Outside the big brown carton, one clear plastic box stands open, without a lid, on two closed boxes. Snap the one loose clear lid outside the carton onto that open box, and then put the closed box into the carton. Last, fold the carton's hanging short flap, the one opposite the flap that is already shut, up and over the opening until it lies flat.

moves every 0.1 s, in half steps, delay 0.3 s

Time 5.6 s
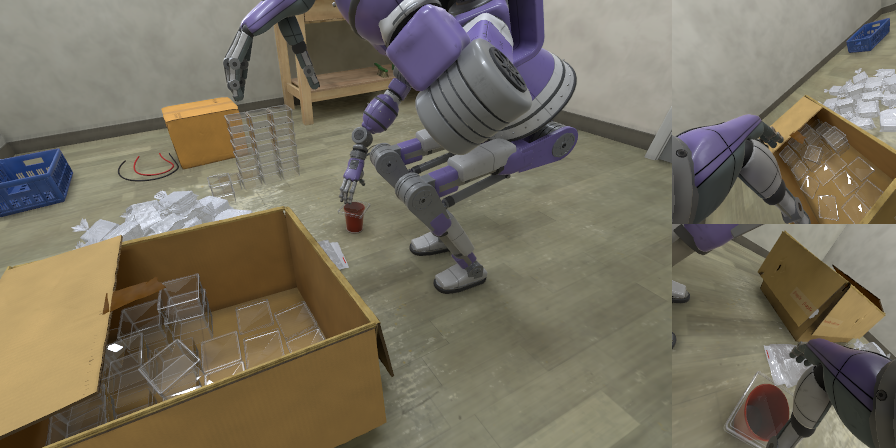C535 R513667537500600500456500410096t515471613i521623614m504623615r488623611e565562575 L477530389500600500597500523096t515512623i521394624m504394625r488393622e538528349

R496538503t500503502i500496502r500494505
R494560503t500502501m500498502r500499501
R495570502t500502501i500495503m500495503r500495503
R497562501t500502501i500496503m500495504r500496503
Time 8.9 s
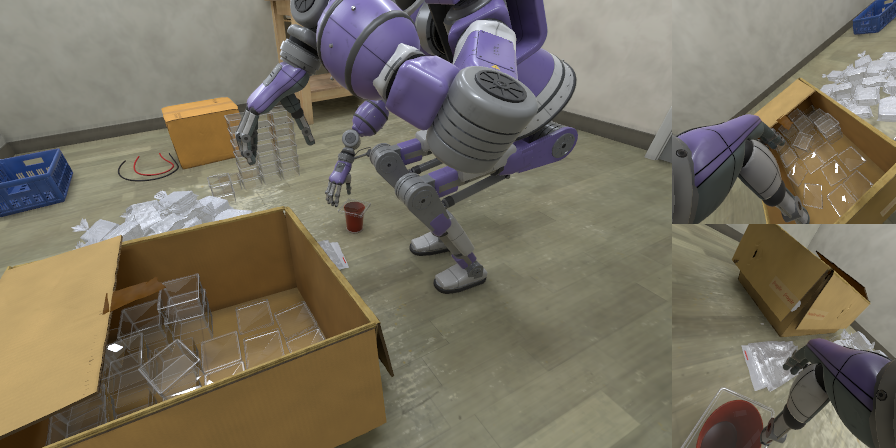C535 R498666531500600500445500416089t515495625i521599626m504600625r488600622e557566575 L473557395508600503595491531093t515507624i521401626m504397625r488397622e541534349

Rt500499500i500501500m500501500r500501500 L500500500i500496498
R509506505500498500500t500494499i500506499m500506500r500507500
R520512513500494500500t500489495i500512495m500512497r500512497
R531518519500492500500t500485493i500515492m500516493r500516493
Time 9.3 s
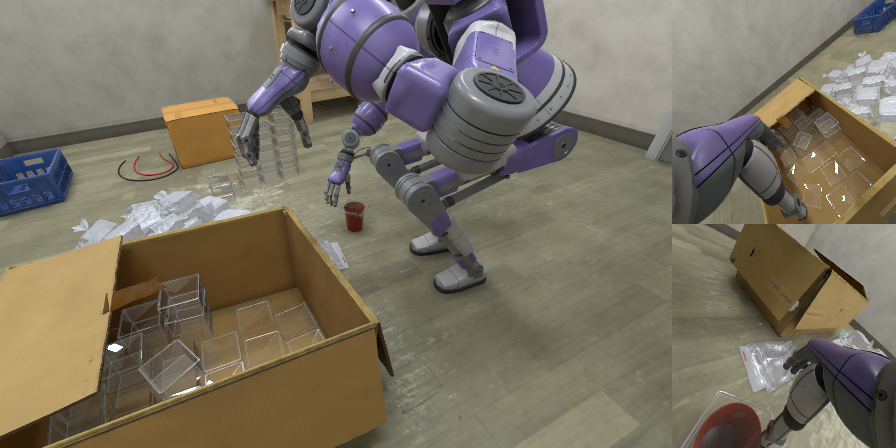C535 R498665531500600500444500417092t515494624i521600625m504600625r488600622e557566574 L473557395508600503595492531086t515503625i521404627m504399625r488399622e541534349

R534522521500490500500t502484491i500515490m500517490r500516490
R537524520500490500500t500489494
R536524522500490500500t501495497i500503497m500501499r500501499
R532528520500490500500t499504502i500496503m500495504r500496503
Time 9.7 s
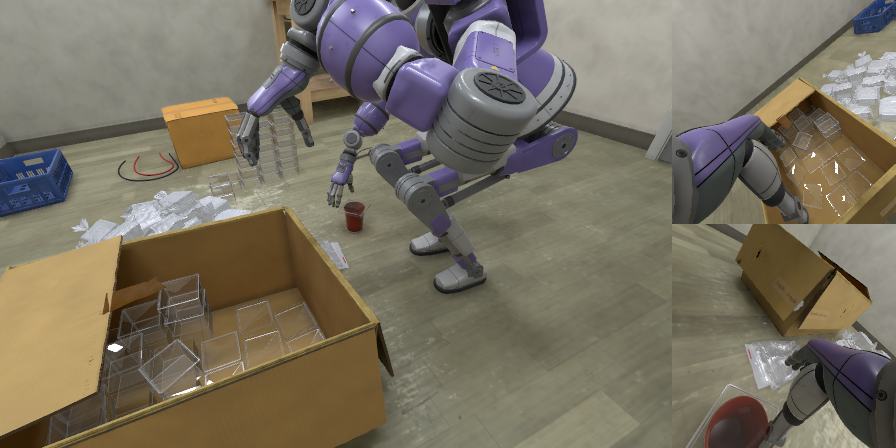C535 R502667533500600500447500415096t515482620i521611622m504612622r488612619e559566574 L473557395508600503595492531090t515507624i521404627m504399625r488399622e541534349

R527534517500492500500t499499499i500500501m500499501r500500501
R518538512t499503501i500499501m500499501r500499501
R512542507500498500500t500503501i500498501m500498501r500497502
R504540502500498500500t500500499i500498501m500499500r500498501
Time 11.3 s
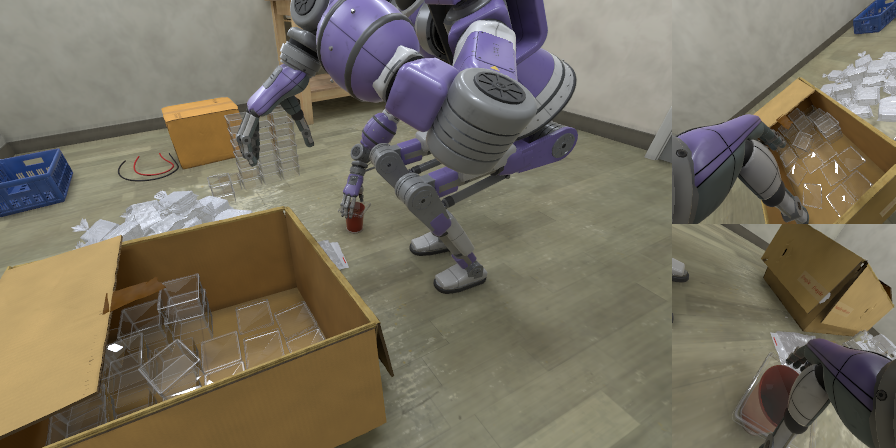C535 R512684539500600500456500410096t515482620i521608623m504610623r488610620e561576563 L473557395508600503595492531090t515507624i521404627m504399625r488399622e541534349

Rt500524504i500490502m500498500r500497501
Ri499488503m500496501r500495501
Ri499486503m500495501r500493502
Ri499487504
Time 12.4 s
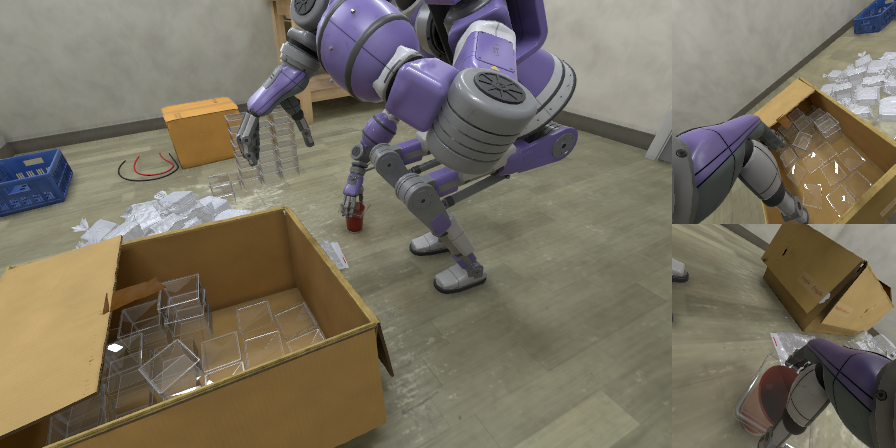C535 R512684539500600500456500410096t515488622i520607623m504605624r487605622e561576563 L473557395508600503595492531090t515507624i521404627m504399625r488399622e541534349

R490442497500502500500 L494578519501492494500t500493501i500496499m500502500r500504500
R472436485500508500500e494452549 L497596526502492492500t500497500i500497499m500503500
R452440471500516500500 L504600527504492493500t500497500i500500499m500504500r500504500
R431448460500522500500 L511604531504492493500t500497500i500506499m500505500r500505500
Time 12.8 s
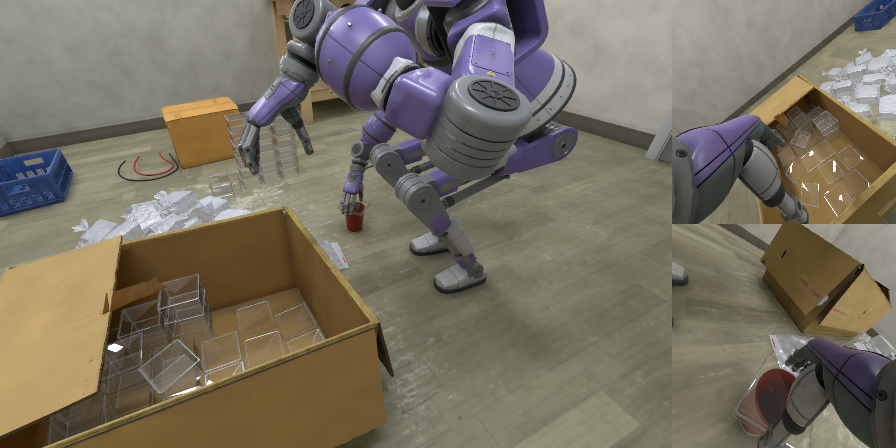C535 R511680539500600500456500410096t516489623i521607623m504606624r487605621e563573566 L473564397509600504594490533090t515506624i521402627m504400625r488399622e541537350

R417460452498524499500 L517602532502490492500t500496500i500505499m500505500r500505500e501544519
R410466448497526501500t497518503r500493502e476528482 L519602536502492492500t500496500i500504498m500505500r500505500e501542519
R410468448497528501500 L520600534504492493500t500496500i500506499m500506500r500505500
R410468448500530500500 L520598529504492493500t500491500i500508500m500505500r500505500
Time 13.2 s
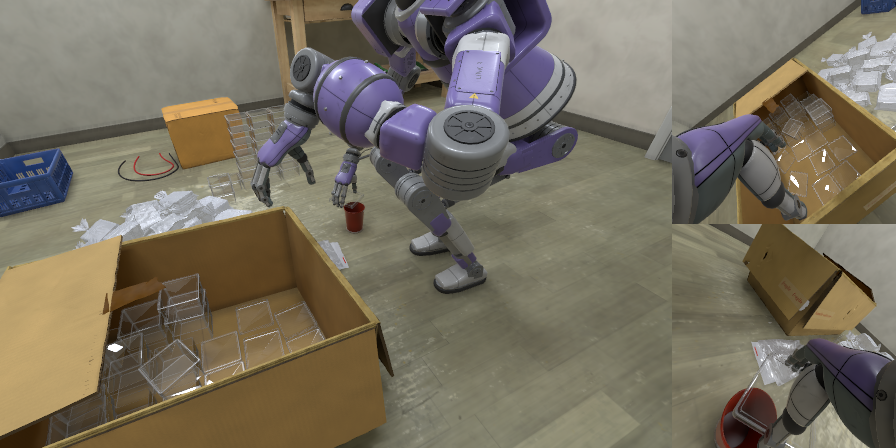C535 R502667534500600501447501415096t516488623i521607623m504606624r488605621e558565575 L474584403515599507591484538082t515501625i521405627m504404625r488405622e540547354

R410470451500528500500 L517590523503494495500t500496500i500505500m500506500r500505500
R410470451500526500500 L515584519502496496500t500492500i500504500m500505500r500505500
R412472452500526500500 L510578515501496498500t500496500i500504500m500505500r500505500
R413476450500524500500 L507570508i500504500m500505500r500505500e508522514
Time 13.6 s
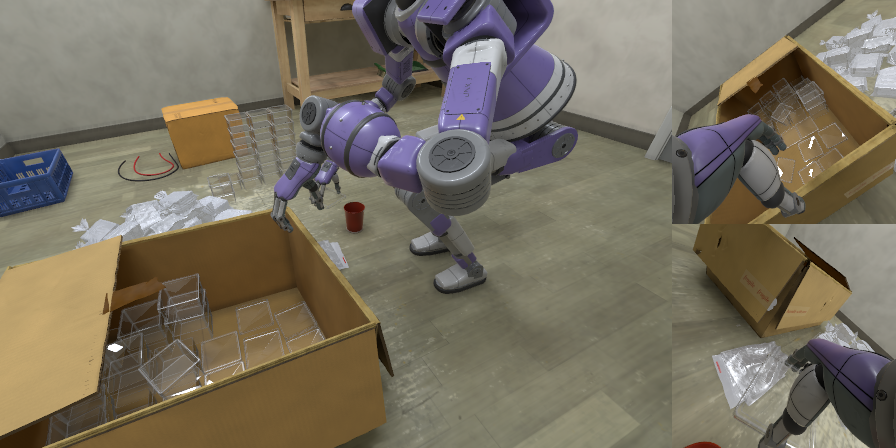C535 R483661523500600500432500427096t515488623i521607623m504606624r487605622e555573568 L478605410520597510587478543068t515495625i521413626m504411625r488411621e541556359

R413480450500520500500 L504564505t500497500i500505500m500505500r500505500
R411484449500516500500 L504556502t500497500i500505500m500505500r500505500
R413490450500512500500 L502546501t500497500m500505500r500504500
R415494451502510501500 L502530501t500496500
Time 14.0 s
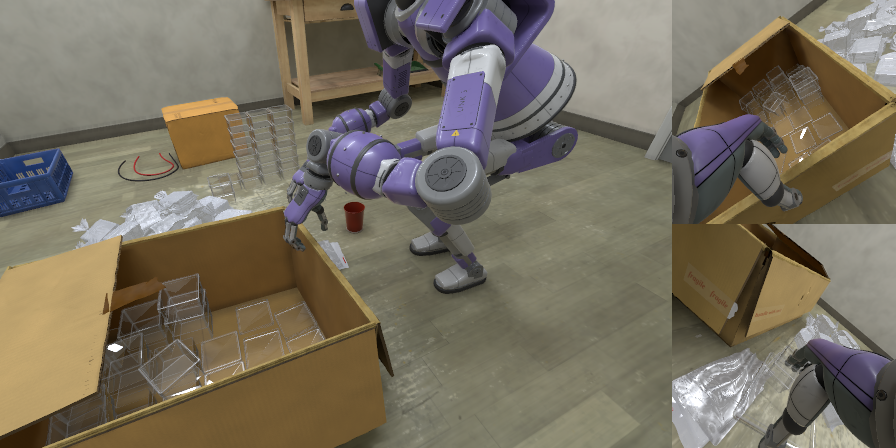C535 R465655513500600500419500441096t514487622i521607624m504606624r487605622e549585554 L480622413522597512586476545056t515489625i521418626m504418625r488417621e543563363

R420498454501508503500e434516437 Lt500495499i500504499
R424502456499506502500 Lt500486498i500509499m500504499
R432506461 Lt500499500i501500500m499500500
R446504470 Lm500499500
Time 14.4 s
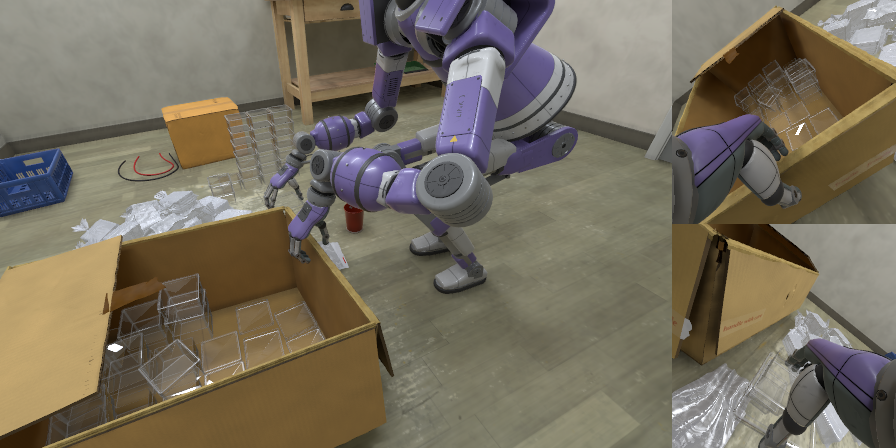C535 R446653503501600500414501449096t514487622i521607624m504606624r487605622e534591541 L481632413521597512586476545047t515485625i521423626m504424625r488423622e544566365

R461504479
R477502488 Li500498500
hold
hold
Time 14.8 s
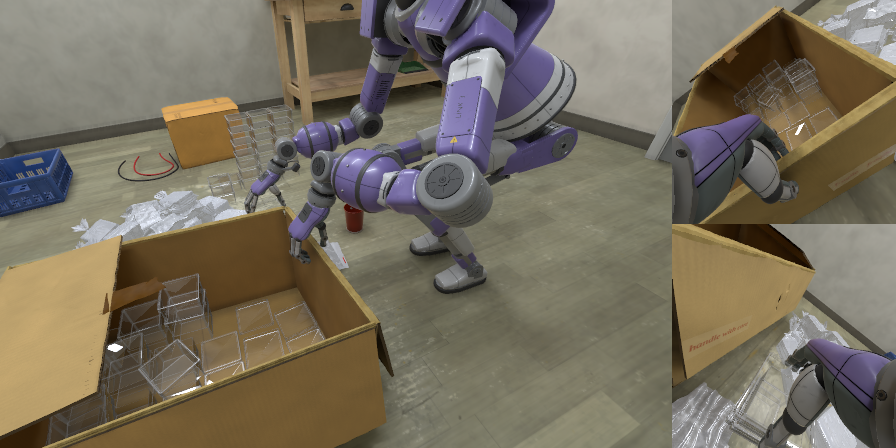C535 R432653495500600500412500452096t514487622i521607624m504606624r487605622e521591531 L481632413521597512586476545040t515480624i521426625m504425625r488423622e544567365

Rt499518503r501493502
hold
hold
R498510508
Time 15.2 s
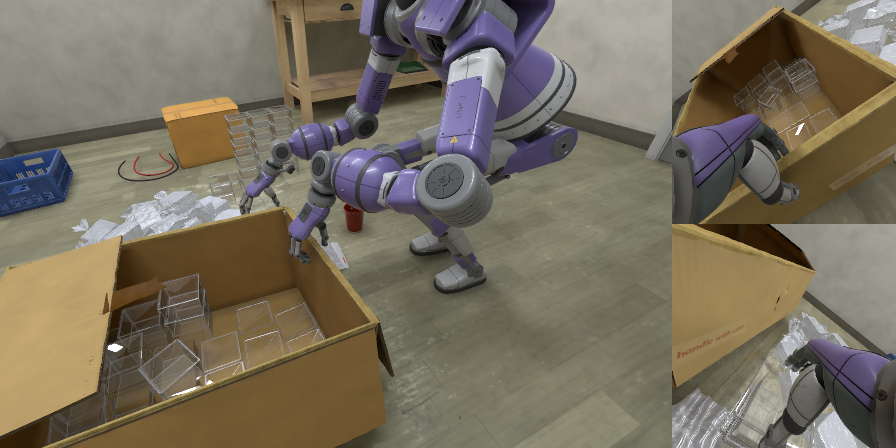C535 R429654493500600500413500452096t514487622i521607624m504606624r487605622e518591529 L481632413521597512586476545043t515482625i521424625m504424625r488423622e544567365

R494520515499502497500
R493528521497502496500
R491530520497500496500
R496528516
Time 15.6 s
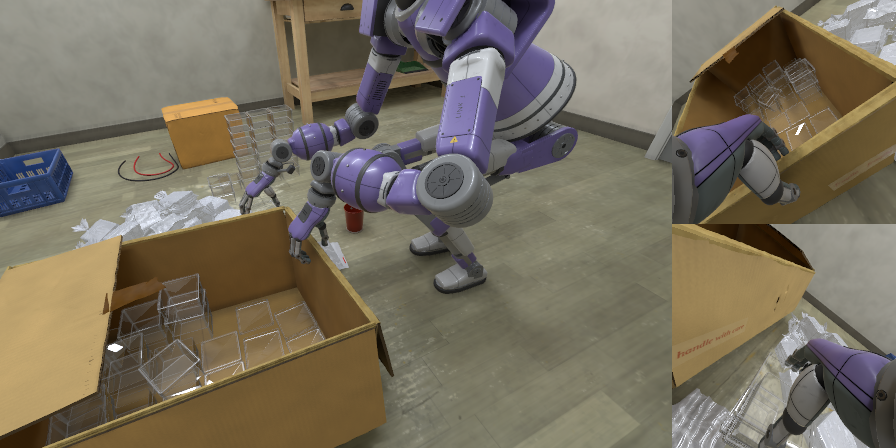C535 R429654494500600500412500452096t514488623i521607624m504606624r488605622e518591529 L481632413521597512586476545043t515482625i521424625m504424625r488423622e544567365

R498522508
R499512502
Rt499517503r501494501
hold
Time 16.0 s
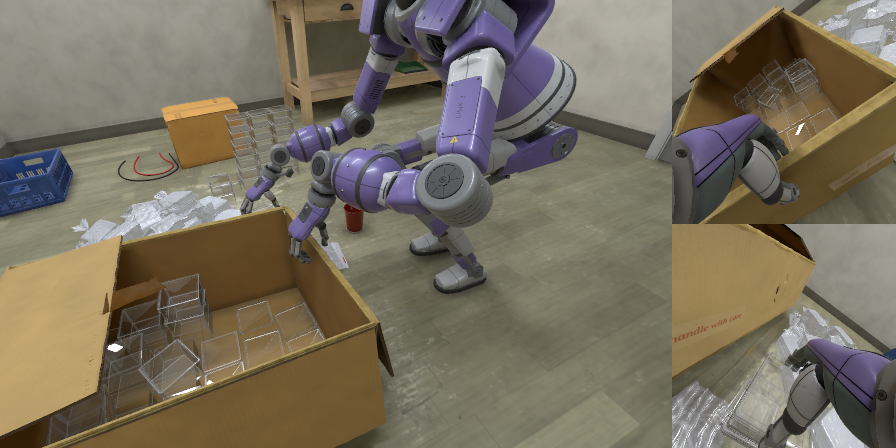C535 R428660497503600498412501452096t514488623i521607624m504606624r488605622e515590530 L481632413521597512586476545043t515482625i521424625m504424625r488423622e544567365

hold
R500502500
R501506498
R501508498
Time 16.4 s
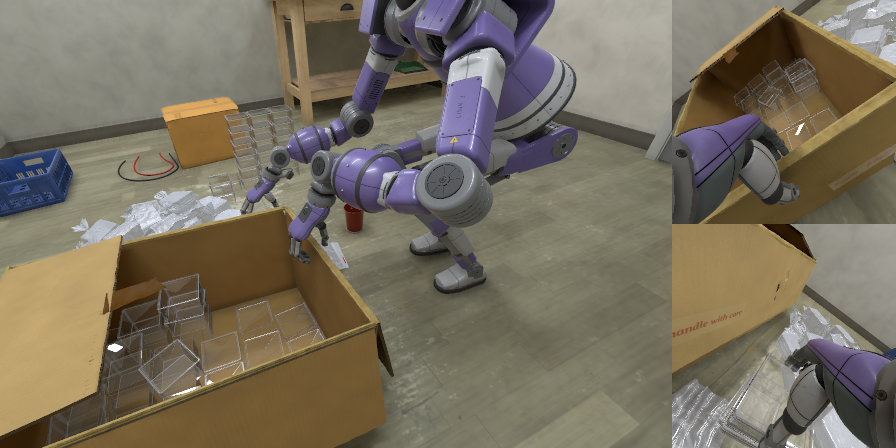C535 R428662498502600498412501452096t515488623i521607624m504606624r488605622e514589530 L481632413521597512586476545043t515482625i521424625m504424625r488423622e544567365

R500510500
R500510500
R500510500
R500508500
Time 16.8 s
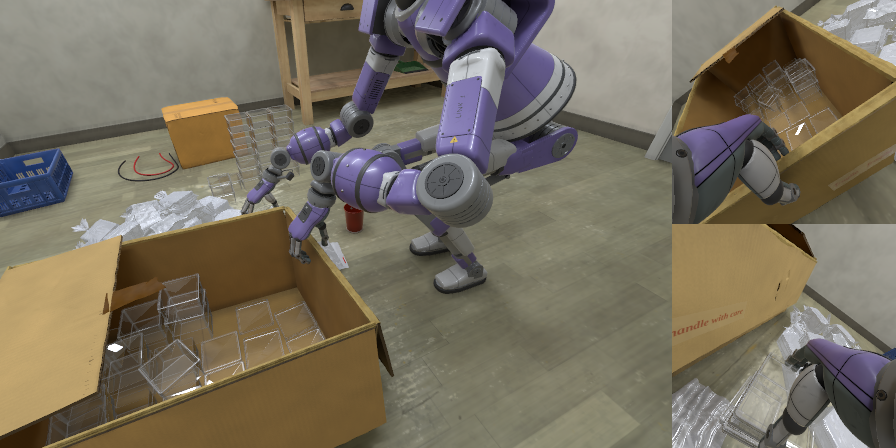C535 R428663497502600498412501452096t515488623i521607624m504606624r488605622e514589529 L481632413521597512586476545043t515482625i521424625m504424625r488423622e544567365

R500510500t499516503i499485504r500493502
R500510500
R500500500
R502498501
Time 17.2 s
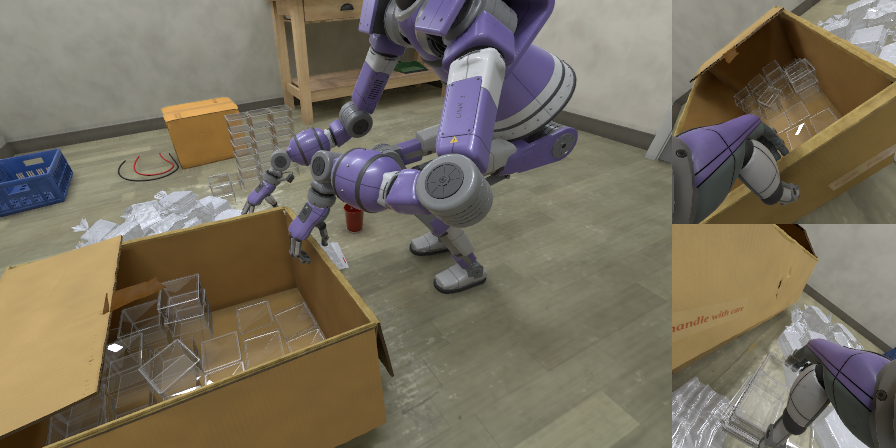C535 R428665498502600498412501452096t515488623i521607624m504606624r488605622e513589529 L481632413521597512586476545043t515482625i521424625m504424625r488423622e544567365

hold
hold
hold
hold
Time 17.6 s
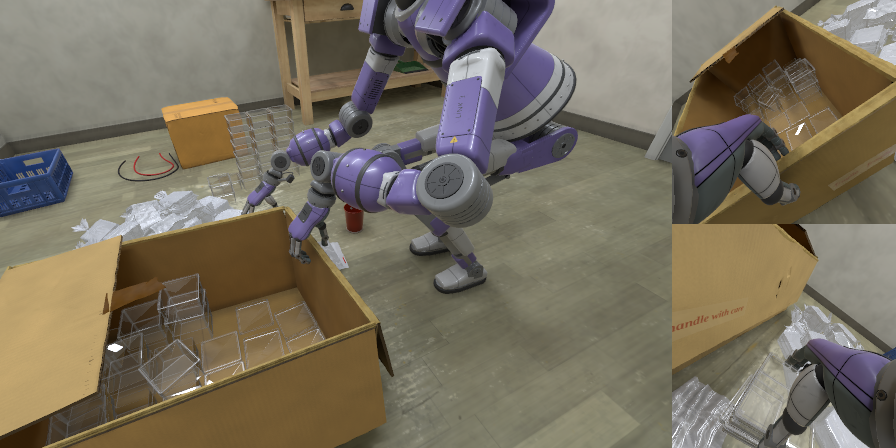C535 R428665498502600498412501452096t515487622i521606624m504605624r488604622e513589529 L481632413521597512586476545043t515482625i521424625m504424625r488423622e544567365

R500500500t499520503i500484504r501494501
R500504500t499522503i500482504m500495501
R502508501
R503512499i499482504m500494501r500493502
R504516500t498522503
R504518500
R506522501
R508526502
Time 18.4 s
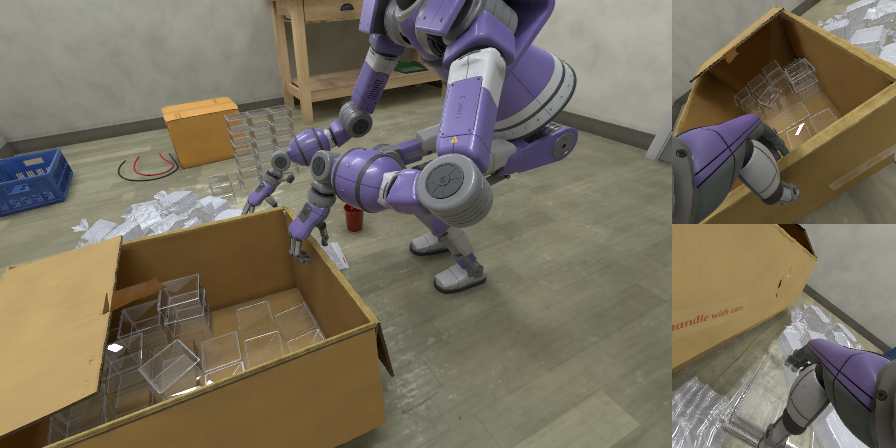C535 R428665498502600498412501452096t515487623i521606624m504605625r488605622e513589529 L481632413521597512586476545043t515482625i521424625m504424625r488423622e544567365

R508530502t500529504i500484504r500497500
R500502500500500500500
R503500499501500498500
hold
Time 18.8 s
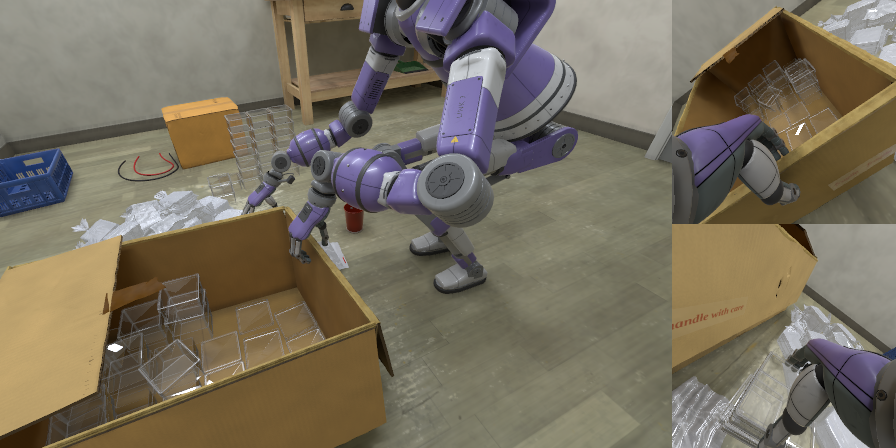C535 R428666498501600498412500452096t515487622i521607624m504605625r488605622e513589529 L481632413521597512586476545043t515482625i521424625m504424625r488423622e544567365

hold
Rt500528503r500495501
hold
Lt500498500i500501500m500501500r500501500
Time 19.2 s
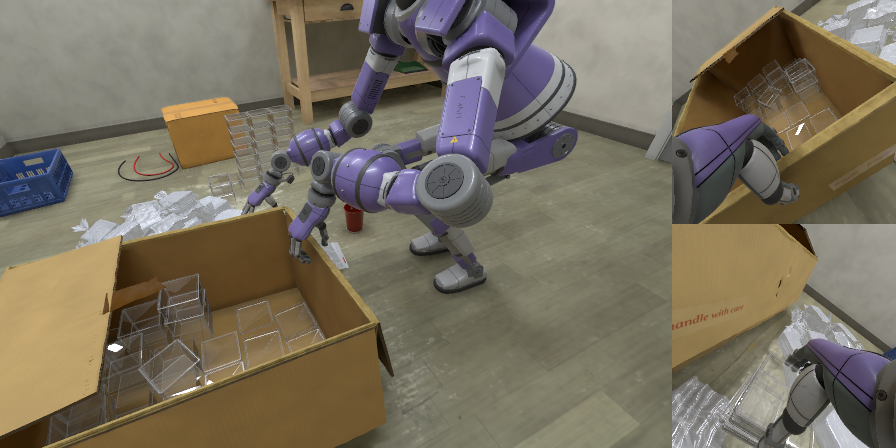C535 R428666498502600498412501452096t516488623i521607623m504606625r488606621e513589529 L481632413521597512586476545043t515482625i521424625m504424625r488423622e544567365

R503504499498500499500 L498500499t500495500i500505500m500505500r500505500
L495500497t500495500
R501504498500500500500 Lt500495500i500505500m500505500r500505500
Lt500496500i500505500m500505500r500505500
Lt500496500i500505500r500505500
Lt499496500i500505500m500505500r500505500
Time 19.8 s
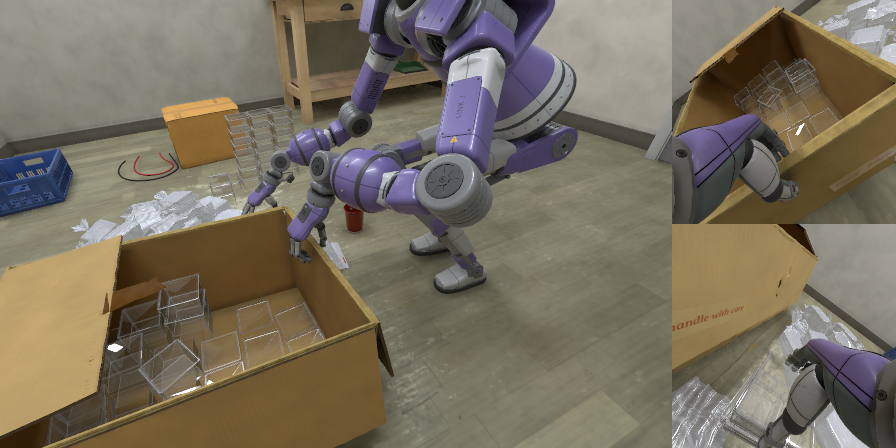C535 R428666498503600498412501452096t516489623i521608623m504607625r487606621e513589529 L481632413521597512586476545034t515478625i521428625m504428625r488427622e544566365

Lt499498500i500505500m500505500r500505500
Lt500501500i500505500m500505500r500505500
Li500505500m500505500r500505500
Li500505500m500505500r500505500
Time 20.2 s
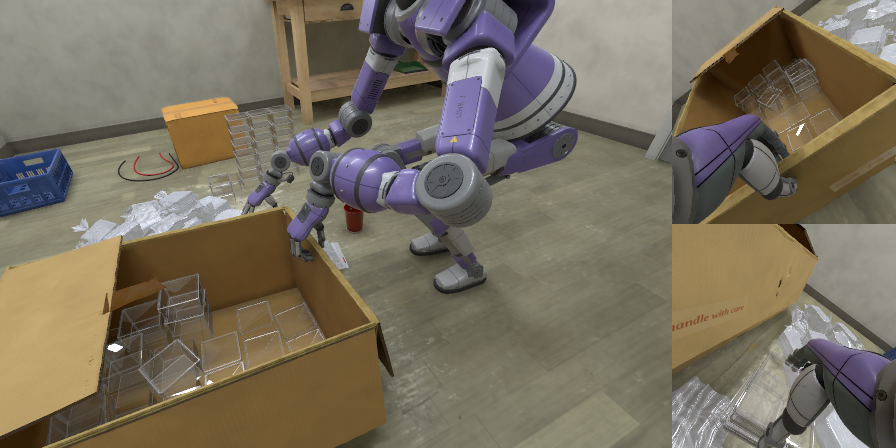C535 R428665498503600498412501452096t516489623i521608623m504607625r487606621e513589529 L480632413521597512586476545025t515474625i521434625m504434625r488433622e544566365

L504500493i500505500m500505500r500505500
Rt499525503i499481505r501493502 L508500486t500497500i500501500m500501500r500505500
L516502475500504500500t501482495i499508497m500504498r500505500
L523502462500506500500t503468489i499516493m500507496r500504498
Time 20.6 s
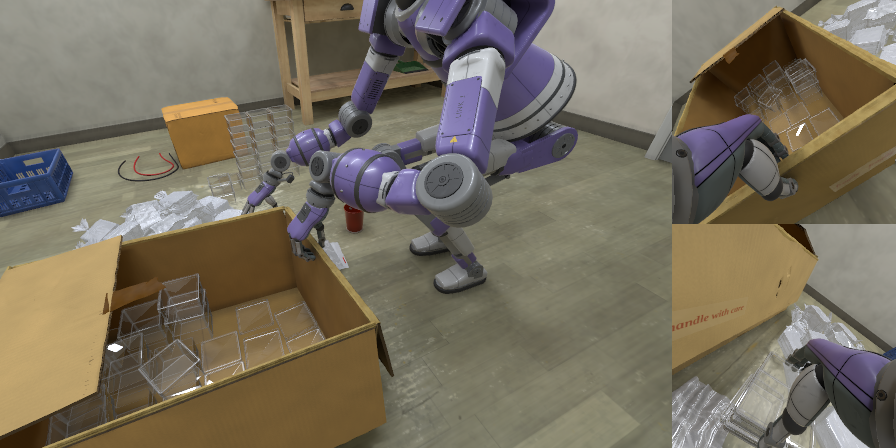C535 R428666498503600498412501452096t516489623i521608623m504607625r487606621e513589529 L480632413521597512586476545021t515476625i521440626m504440625r488440622e544566365

L529502447500508500500t503462483i499521490m500510494r500507497
L534504437499508497500t501465484m500510495
L538504430499508497500t499468486i495522490m501511496
L543504425497508496500t497467485m501509497
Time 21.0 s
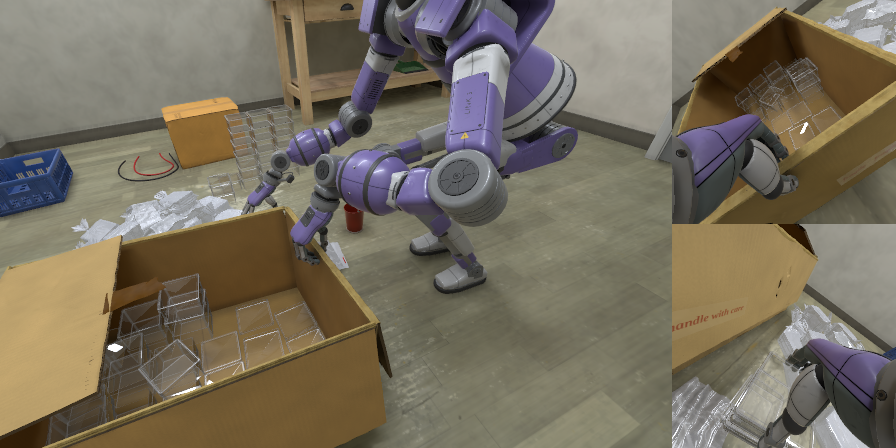C535 R428665498503600498412501452096t516489623i521608623m504606625r488606622e513589529 L483631407521597511587476542014t519470624i522442625m504441624r488443622e548564361

L542506427496508498500t499466484i490519492r501503499
L539506432497508496500
L532506445497506496500e528458479
L526504453497504496500t496468485i498522491m500510495e519462483
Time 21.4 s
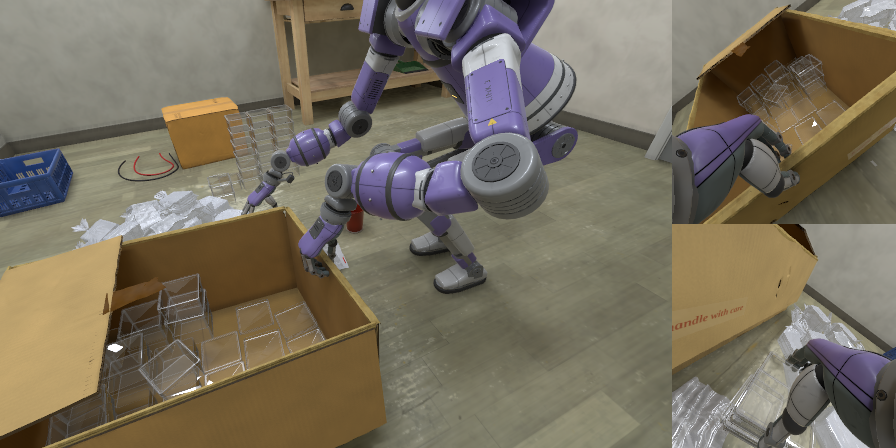C535 R428665498503600498412501452096t516489623i521608623m504606625r488606622e513589529 L490631395521597510590477537011t521468624i525442625m505443624r487445621e557556355

L518504467
Lt494468485i499522490m500511495
hold
Lt493468485
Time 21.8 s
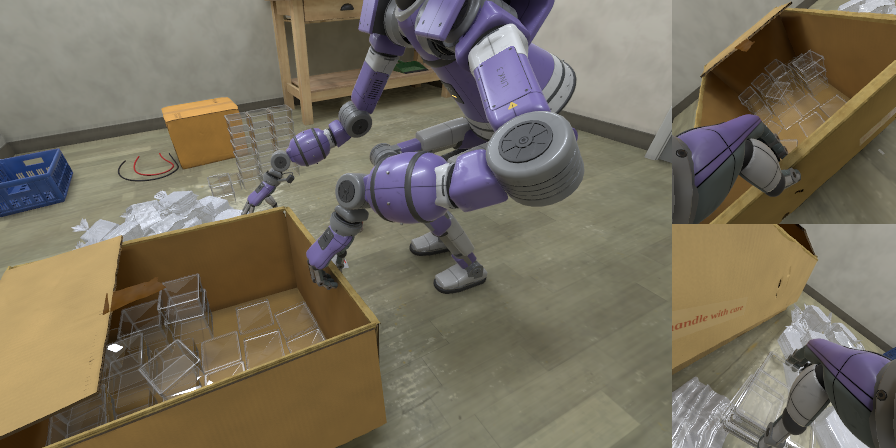C535 R428665498503600498412501452096t516489623i521608623m504606625r488606622e513589529 L494631387521597509592477532010t524467623i520441625m505443624r488446621e562548350

Lt492468485i496519492
L511506483
L517506473
L526506453t492468485i498521491r500501500
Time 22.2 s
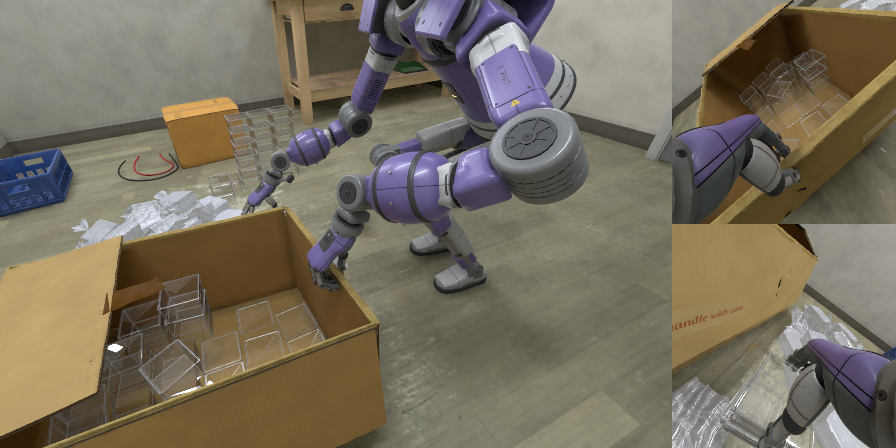C535 R428665498502600498412501452096t516489623i521608623m504606625r488606622e513589529 L494631386521597509592477533010t524468624i525441626m505443624r488446621e563547350

L534506437
L540506426
L542504423t493468485i500522490r500502499
L542504423
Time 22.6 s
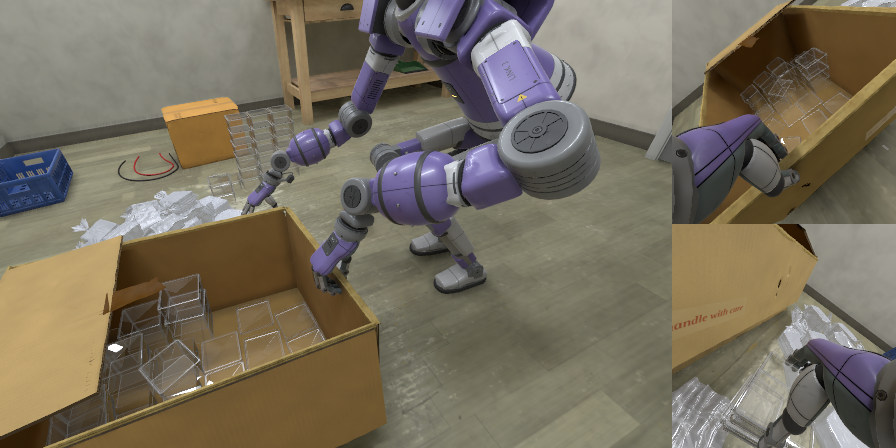C535 R428665498502600498412501452096t516489623i521608623m504606625r488606622e513589529 L497631382521597509592477532010t522467623i520441625m505443625r488445621e565545349

L538504425i501524489m500511494
Rt498525503i500480505r500494501 L533504436t493468485i503524489
L529504443i502523490r500501500
L527504442i497518492
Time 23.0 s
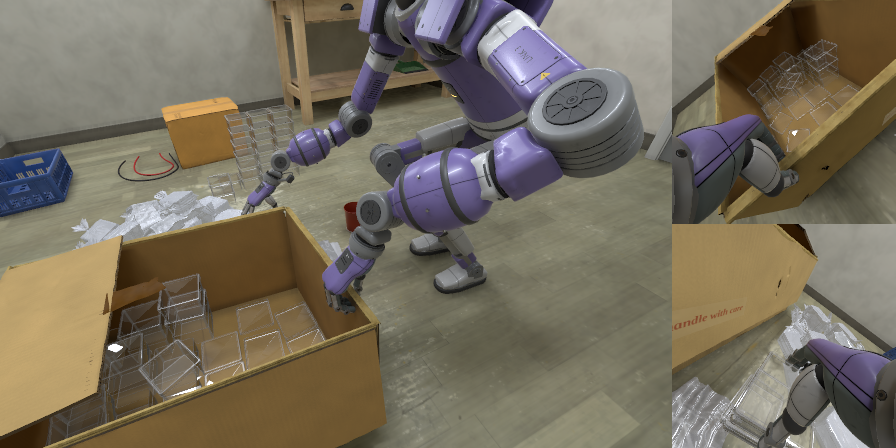C535 R428665498502600498412501452096t516489623i521608623m504606625r488606622e513589529 L503631369521597509592477532010t521467624i516442625m504443625r488445621e571536347

L525504434
L520504426t493467484i499520491m500509496
L515502422
L511502417t499465483m500507497r500503499
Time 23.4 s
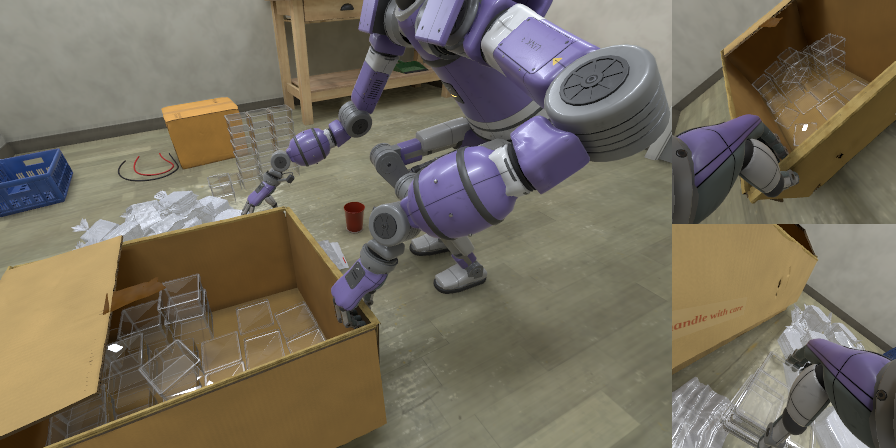C535 R428665498502600498412501452096t515489623i521608623m504606625r487606621e513589529 L508632360521597510592477532010t521468624i521442625m504444623r488446621e574530346

R502506501 L509500416
L504500418
L503500420t500460483m501503499r500502499
L500500420r500501500
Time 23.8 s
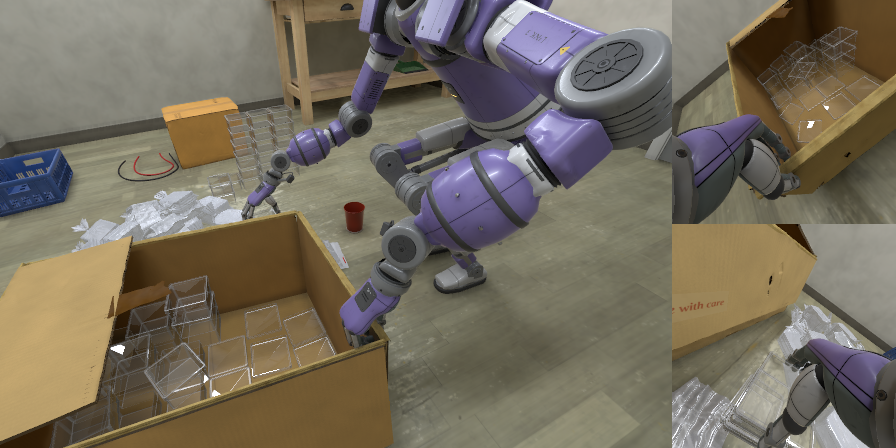C535 R428665498502600497412501452096t515489623i521608623m504606625r487606621e513589529 L512632348523597509591475533011t520474624i523447624m504448622r488449620e576527345

L499500422
L497500430
L495500447t501458482
L491500463
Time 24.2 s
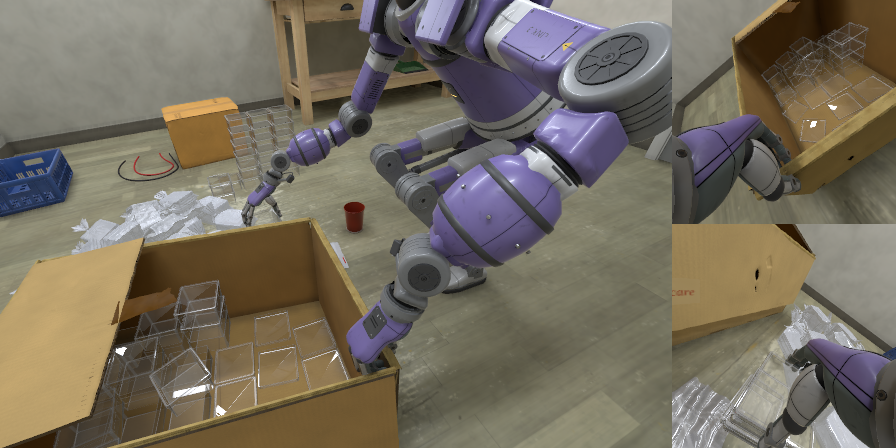C535 R428665498502600497412501452096t515489623i521608623m504606625r487606621e513589529 L514632335523597508592475531011t519476625i523450622m505449622r489450620e576526345

L488500475i497510495
hold
hold
Rt497524503r501493502 L491500500502496501500t501470491i501507497
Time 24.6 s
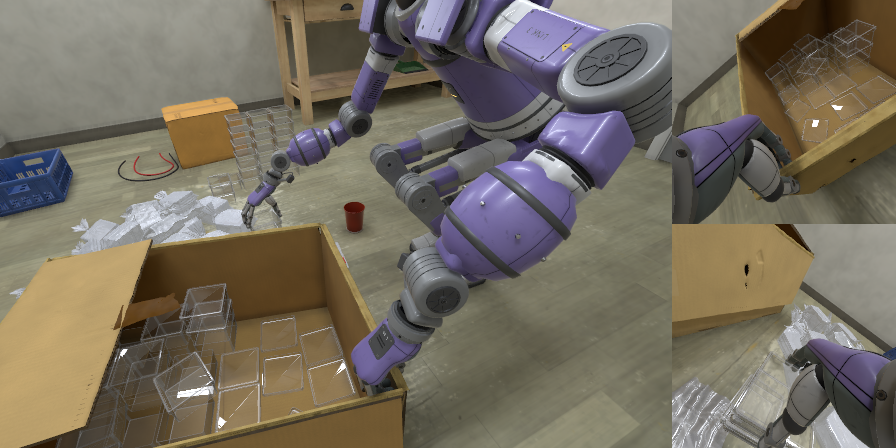C535 R428665498502600497412501452096t515489623i521608623m504606625r487606621e513589529 L516632328523597507592475531012t518477625i522452622m505450622r489450620e576526345

L493500517502500501500t500493499i501502499m500501500
L494500540502502501500t500501500i501500500m500499500r500499500
L493500562502502501500t502502500i501499500m500499500r500498500
L488502580t502503500m500498500r501498500
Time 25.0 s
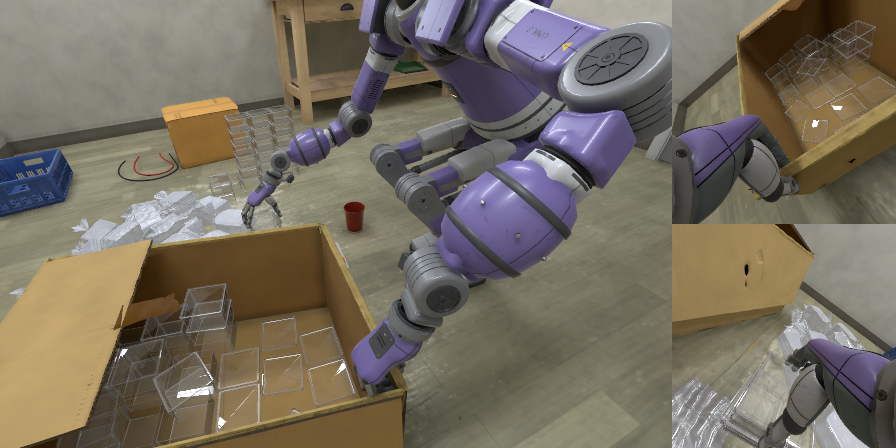C535 R428665498502600498412501452096t515489623i521608623m504606625r488606622e513589529 L516632329523597507592476531012t517477625i519451622m505450622r489450620e576526345

L479504593t501504500i500500499m500498499r500498500
L473504604t500504500i500493500m500491500r500494500
L472502606t498489500i500494502m499495503r499497501
L470500600i501494502m499495503r499498501
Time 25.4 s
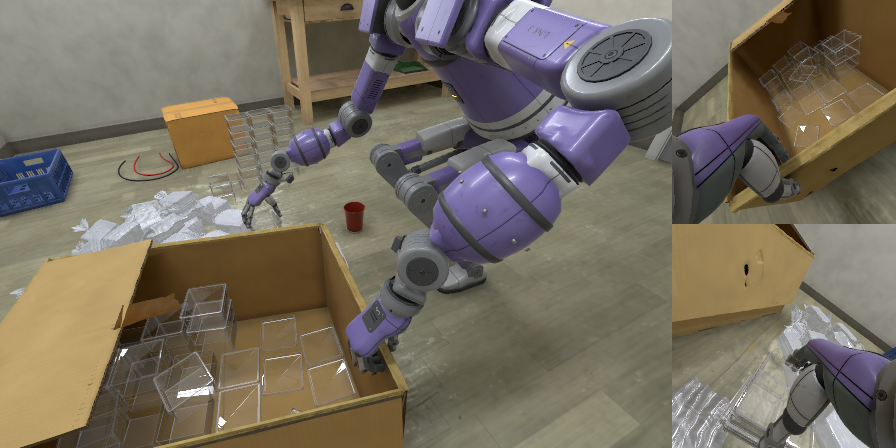C535 R428665498502600498412501452096t515488623i521608623m504606625r488606622e513589529 L513632341522597507593477529019t517479625i521446624m505445623r489446621e576525345

L467500598i501496501m500496501r499499500e476536503
L470500593t499491499m500497500e470538504
L470500588t500490498i500505499m500503500r500501499e474542506
L478500570t502476492i499513496m500508498r500502499
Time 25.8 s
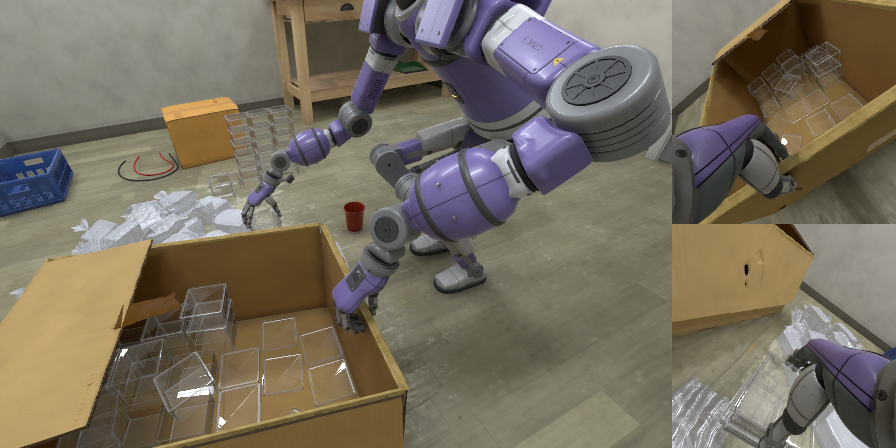C535 R428665498502600498412501452096t515488623i521608623m504606625r488606622e513589529 L507632362523597507593476529018t516472625i521438625m504439625r488442622e574530346

L483500548t505465484i499520493m500512496r500504499
Rt499524503r500494502 L498500529t507463481i499519492
L512500520t510462481m501510496r501505498
L526500519t511463482i498519492r501506498
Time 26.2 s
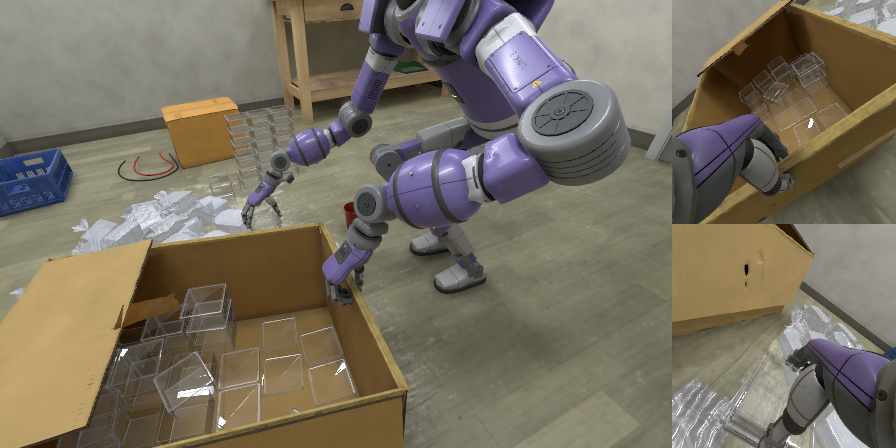C535 R428665498502600498412501452096t515488623i521608623m504606625r488606622e513589529 L503632378523597507592476530013t512468625i521441624m504440625r487441621e569539347

L542502519t511465483i498521491m501512495
L564504521t508466483r501506498
L583506523
L594508519
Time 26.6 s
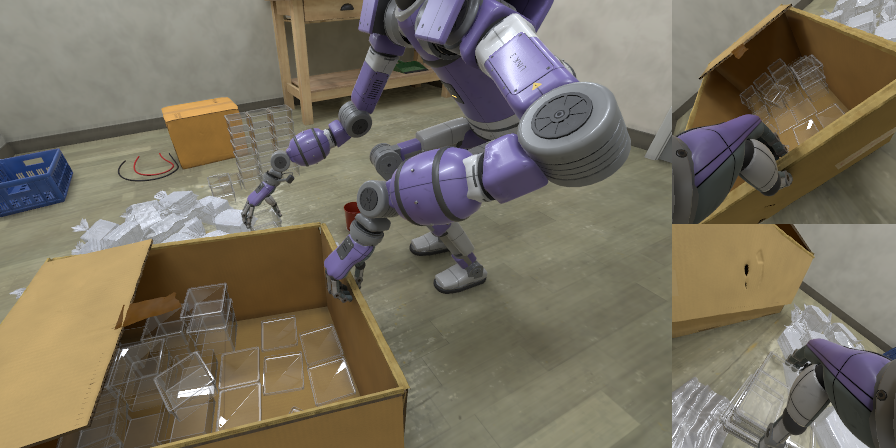C535 R427666498502600498412501452096t515489623i521608623m504606625r488606622e513589529 L504631380521598506593478529011t512463623i520437626m504436626r487437623e569539347

L600508518
L602508517502498492500
L604508518
L604508518502498492500
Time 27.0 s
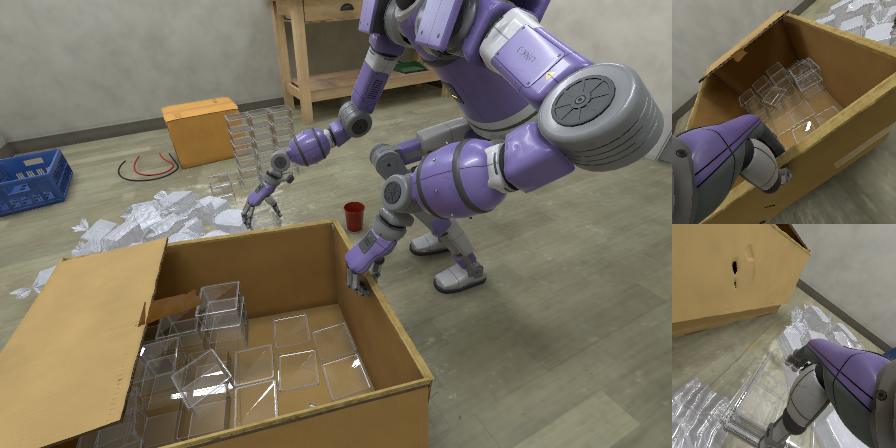C535 R427665498502600498412501452096t515489623i521608623m504606625r488606622e513589529 L516631383520598506594479528011t514460622i518434626m503434627r487435623e574534347

R504504500 L600508518
R504498500 L592508516
R504488502 L584508514503498490500
R502478501 L571508512
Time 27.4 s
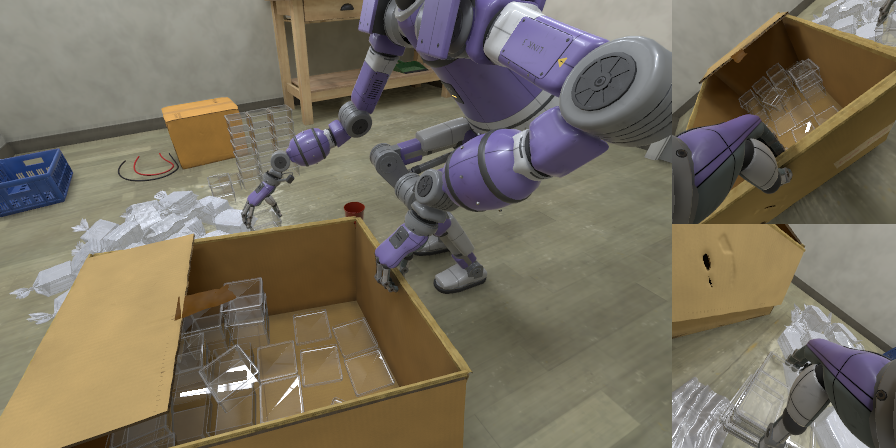C535 R427665498502600498412501452096t515489623i521608623m504606625r488606622e513589529 L531631386519598506594480528011t514460622i518433626m503433627r487435623e579528346

R498470499502500501500 L557508508
R500472500 L534508505
R500476500t500524503i499480504m501493500r500495501 L517508502
R500486500 L514508503
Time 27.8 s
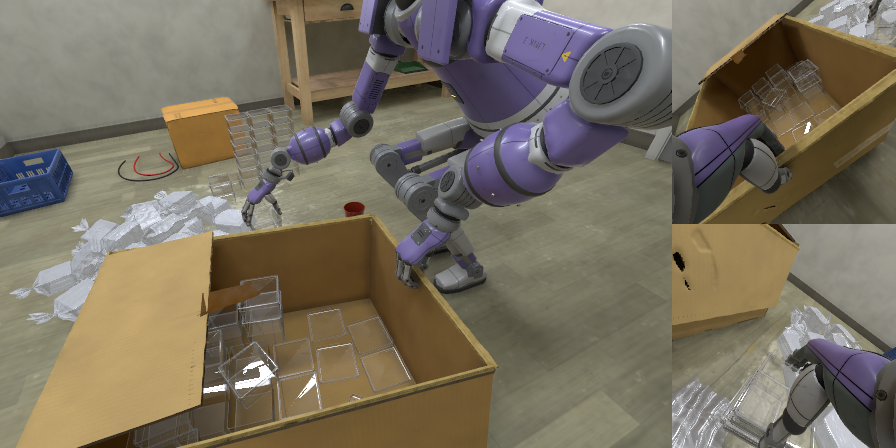C535 R428663498503600498412501452096t515489623i521608623m504606625r488606622e514589530 L541631387519598506594480527011t514459622i518433626m503433627r487434623e580524346

hold
hold
hold
R502484496 L527508505
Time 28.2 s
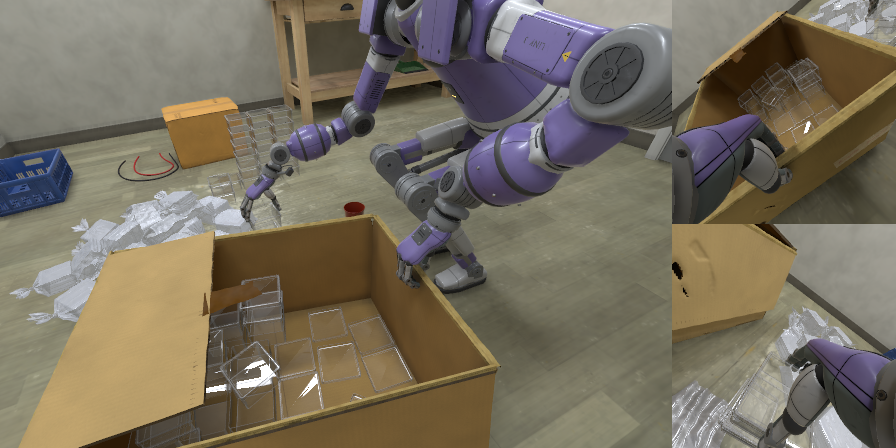C535 R428659498502600499412501452096t515489623i521607623m504606624r487606622e515590531 L541631387520598506594479527011t514460623i518434626m503434627r487435623e580524346

R501468494 L535508508
R503446486 L545508509
R508430477 L555508512
R511418463 L559508514
R513416450 L552508513t505473485r501510497
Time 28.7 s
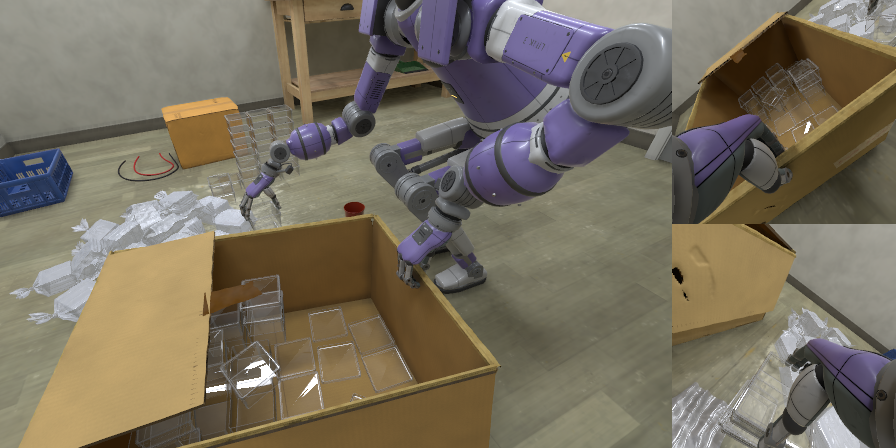C535 R428656497502600499412501452096t515488623i521606623m504606624r487606622e516590531 L542631387519598506594480527011t514460622i518433626m503433627r487435623e581524346

R519414435 L543508510
R522414430
R521416427e487500474 L523510504
R521414427e475496479 L513508500
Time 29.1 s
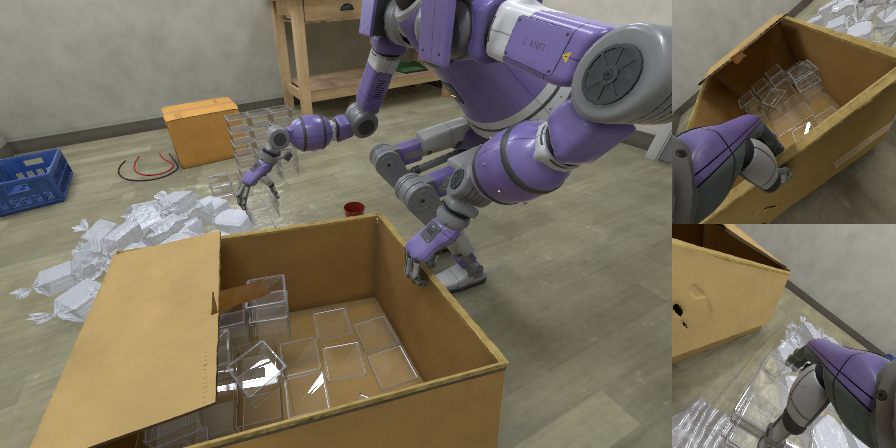C535 R430640490502600499412501452096t515488623i521606623m504606624r487606622e518591531 L546631389519598506594481527011t514458622i518432626m503432627r487434623e581523346

R523416424e466490484 L505508498
R523422424e459486482 L499508497
R525426416500502500500e449480481 L501508498t506469483i502526490m501516494r501507498
R526436411500506500500e441476479 Lt506467482i502523491m501513495r500505498
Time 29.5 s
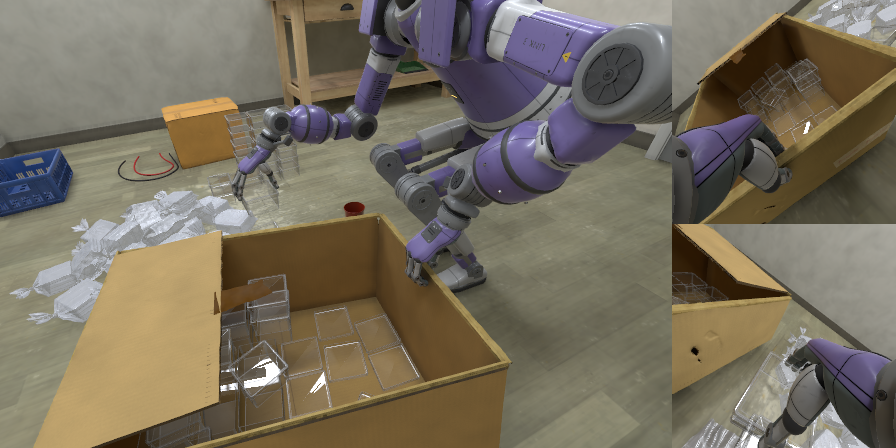C535 R435622475502600499412501452096t515488623i521606623m504606624r487606622e516591525 L546631389520598506594479527011t514460622i518433626m503433627r487435623e581523346

R528446406498508499500e438470471
R531456401498510499500e440466460
R532468395498512499500e442464448
R531480396500516500500e450464436
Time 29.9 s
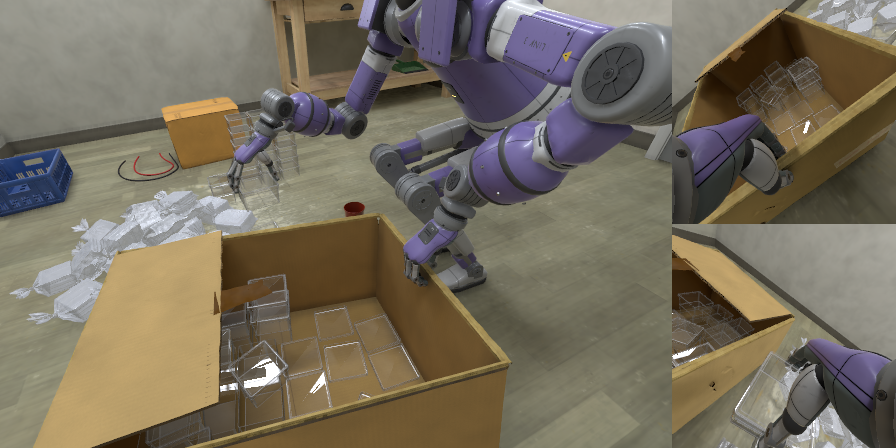C535 R440607458502600499411501454096t515488623i521606623m504606624r487606622e506587521 L545631388522597507593477528011t514463623i519437626m504437626r488438622e581523346

R532488395500518500500e474472418
R533494393500518500500e495478404
R534502391498518499500e494472406
R533514393498518499500e485458414 L504506500
